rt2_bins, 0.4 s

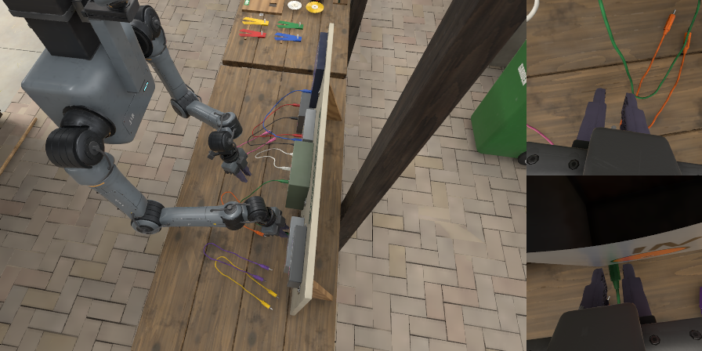R 599 -223 85, 50 0 -86, -1 -100 0, 21. L 421 -45 150, 39 -11 -92, -32 -95 -2, 22. Base. Camera 580 -614 1242, -7 47 -88, 99 15 0

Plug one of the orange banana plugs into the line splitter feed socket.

0 107 96 125 128 128 128 197 93 116 88 134 148 74 196 128 128 128
